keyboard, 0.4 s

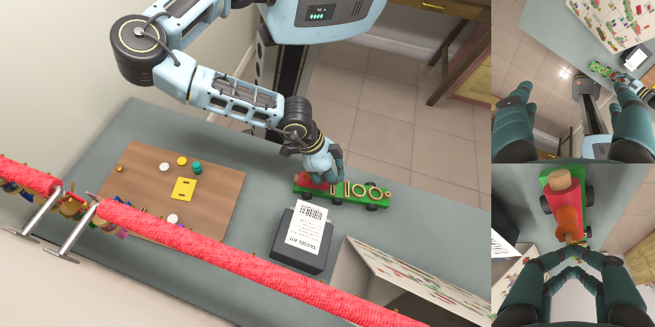R 233 584 314, 57 81 -13, 32 -8 95, 0, tips 18 -5 129, 19 6 129, -19 5 131, -19 -5 131. L 524 203 284, 0 100 0, -97 0 -24, 112, tips 19 66 131, 19 -66 131, -19 -66 131, -19 66 131. Base. Camera 1463, 2 86 51, 100 -3 0

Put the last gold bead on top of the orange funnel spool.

R> a21 r42 w2 i5 e9 j2 thumb 0 -11 4 index 0 13 6 middle 0 15 7 ring 0 -15 7 L> a1 r1 w1
